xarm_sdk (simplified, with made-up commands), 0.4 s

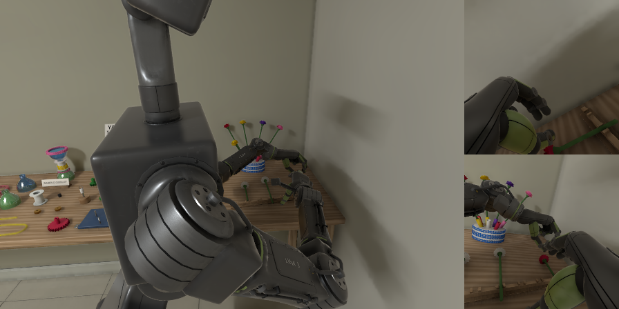R 405 316 116, -11 65 -75, 56 67 49, 96, tips 15 -12 123, 21 106 124, 4 106 125, -13 107 122, -28 104 102. L 531 481 86, 47 -21 -86, -86 12 -50, 20, tips 15 -29 125, 24 -64 125, 6 -65 125, -10 -41 66, -22 -39 59. Base. Camera 63 -461 637, 16 90 -41, 98 -19 -4
right.set_servo_cartesian([405.2, 316.0, 115.9, 146.8, -26.1, 155.9])
right.set_gripper_position(850)
right.move_thumb(15.0, -12.0, 123.1)
right.move_index(21.1, 105.6, 124.2)
right.move_middle(4.0, 106.3, 125.3)
right.move_ring(-12.5, 106.7, 121.6)
right.move_little(-28.1, 104.4, 102.2)
left.set_servo_cartesian([530.6, 481.2, 85.9, -149.7, -7.0, -102.3])
left.set_gripper_position(179)
left.move_thumb(15.0, -28.9, 124.6)
left.move_index(23.6, -63.8, 125.5)
left.move_middle(6.1, -64.5, 125.2)
left.move_ring(-9.5, -40.7, 66.0)
left.move_little(-21.6, -39.4, 59.0)
base.move(0.0, 0.0, 0.0)

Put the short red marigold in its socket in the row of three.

right.set_servo_cartesian([404.9, 316.3, 115.8, 146.8, -26.1, 155.9])
left.set_servo_cartesian([529.4, 480.6, 72.7, -149.7, -7.0, -102.2])
left.set_gripper_position(126)
left.move_thumb(15.0, -32.9, 123.6)
left.move_index(23.6, -61.8, 124.4)
left.move_middle(6.1, -63.5, 124.2)
left.move_ring(-9.5, -40.8, 65.7)
left.move_little(-21.5, -39.4, 58.5)
base.move(-0.2, -0.1, 0.0)
